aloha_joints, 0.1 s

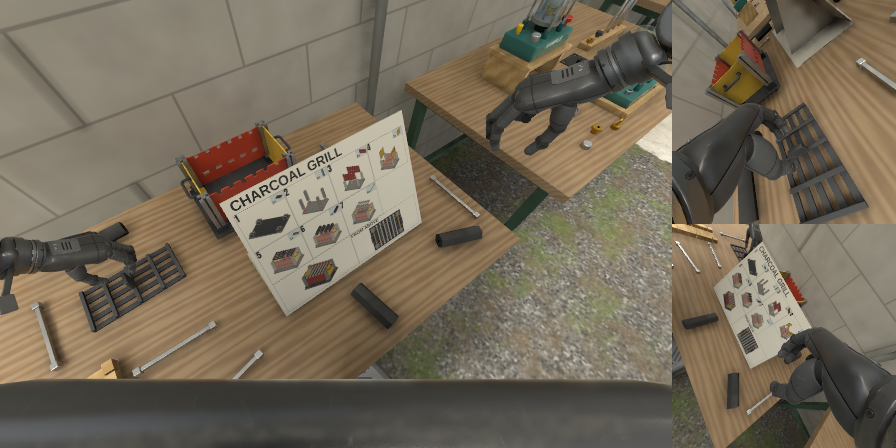R joints 106 69 -104 96 124 -65 -51, 440 -300 1102, 0 0 -100, 32 95 0, 40, tips 15 19 124, 23 74 126, 7 74 125, -10 41 67, -21 39 60. L joints 72 90 -113 90 143 -36 -92, 309 477 854, 0 0 -100, -62 78 0, 40, tips 15 -19 124, 24 -75 126, 6 -74 125, -10 -40 66, -21 -40 59. Torso joints 380. Base. Head 0 58. Camera 60 1 1458, 53 0 -85, 0 -100 0
[1.259, 1.568, -1.973, 1.576, 2.493, -0.624, -1.602, 0.42, 0.015, -0.019, 0.124, 0.024, -0.075, 0.126, 0.006, -0.074, 0.125, -0.010, -0.040, 0.066, -0.021, -0.040, 0.059, 1.848, 1.206, -1.813, 1.682, 2.160, -1.135, -0.894, 0.42, 0.015, 0.019, 0.124, 0.023, 0.074, 0.126, 0.007, 0.074, 0.125, -0.010, 0.041, 0.067, -0.021, 0.039, 0.060, 0.380, 0.000, 0.000, 0.000, 0.001, 1.013]

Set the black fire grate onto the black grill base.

[1.249, 1.557, -1.979, 1.567, 2.515, -0.614, -1.622, 0.32, 0.015, -0.024, 0.124, 0.024, -0.069, 0.126, 0.006, -0.070, 0.125, -0.010, -0.040, 0.066, -0.021, -0.040, 0.059, 1.848, 1.206, -1.813, 1.682, 2.160, -1.135, -0.894, 0.41, 0.015, 0.019, 0.124, 0.023, 0.074, 0.126, 0.007, 0.074, 0.125, -0.010, 0.041, 0.066, -0.021, 0.039, 0.059, 0.380, 0.000, 0.000, 0.000, 0.001, 1.013]
